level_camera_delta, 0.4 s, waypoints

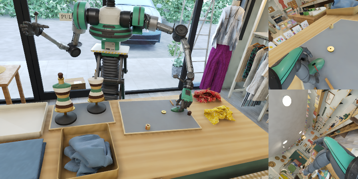R -529 221 1078, 79 -17 -59, -61 -22 -76, 96, tips 15 -12 123, 21 106 124, 4 106 125, -13 107 122, -28 104 102. L 336 666 1009, -28 96 -1, 2 1 100, 41, tips 15 -9 116, 15 -85 117, 6 -44 74, -10 -40 67, -21 -39 60. Base. Camera 697, 3 48 88, 100 -7 0

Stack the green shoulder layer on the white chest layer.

R500500500 L500511501500500499501t499500500i500500500m499500500r500500500l501500500 B500500500
